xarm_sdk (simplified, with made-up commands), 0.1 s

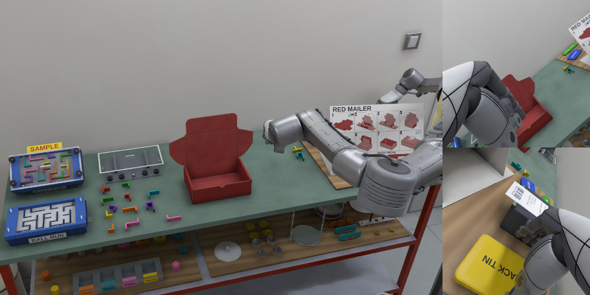R 311 -737 73, 0 0 -100, 77 63 0, 104, tips 9 -10 133, 25 113 135, 6 113 135, -11 113 131. L 557 256 435, 13 -22 -97, -48 84 -26, 0, tips 22 -47 87, 19 -52 134, 7 -47 80, -11 -43 71. Base. Camera 206 1419 1274, 34 -75 -57, -90 -43 1
right.set_servo_cartesian([311.3, -736.7, 73.0, -179.9, -0.1, 129.3])
right.set_gripper_position(850)
right.move_thumb(8.7, -10.4, 132.9)
right.move_index(24.8, 112.8, 134.7)
right.move_middle(6.3, 112.6, 135.5)
right.move_ring(-11.4, 113.0, 131.3)
left.set_servo_cartesian([557.4, 256.2, 434.9, -165.0, 0.0, -150.0])
left.set_gripper_position(0)
left.move_thumb(22.5, -47.5, 86.7)
left.move_index(18.9, -51.5, 134.5)
left.move_middle(6.7, -46.9, 80.5)
left.move_ring(-11.1, -43.0, 71.3)
base.move(0.0, 0.0, 0.0)

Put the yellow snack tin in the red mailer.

right.set_servo_cartesian([310.9, -734.0, 44.5, -179.9, -0.3, 128.8])
right.move_thumb(8.2, -10.8, 132.4)
right.move_index(24.7, 112.9, 135.0)
right.move_ring(-11.5, 113.1, 131.6)
left.set_servo_cartesian([557.9, 256.0, 434.7, -165.0, 0.0, -150.0])
left.move_thumb(22.4, -47.8, 86.3)
left.move_index(18.9, -51.4, 134.6)
left.move_middle(6.2, -46.7, 80.3)
left.move_ring(-10.7, -43.4, 72.1)
base.move(0.0, -0.1, 0.0)
